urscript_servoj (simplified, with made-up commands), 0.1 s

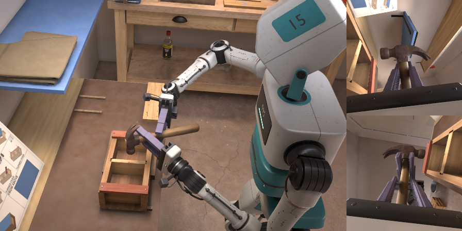R joints 70 52 -89 100 3 36 -22, 477 -4 1051, 11 99 0, 0 0 -100, 46. L joints 5 4 -22 114 49 -20 57, 546 -13 1059, 77 -61 21, -10 21 97, 24. Torso joints 369. Base. Camera 446 922 1974, -1 -75 -66, -100 -4 6
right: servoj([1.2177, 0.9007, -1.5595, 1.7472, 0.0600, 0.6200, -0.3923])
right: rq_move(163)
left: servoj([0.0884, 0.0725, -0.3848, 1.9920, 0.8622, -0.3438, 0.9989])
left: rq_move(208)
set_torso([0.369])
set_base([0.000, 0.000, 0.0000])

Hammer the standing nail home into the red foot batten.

right: servoj([1.2167, 0.9049, -1.5589, 1.7500, 0.0599, 0.6209, -0.3928])
right: rq_move(243)
left: servoj([0.0896, 0.0727, -0.3852, 1.9940, 0.8599, -0.3450, 0.9979])
left: rq_move(252)
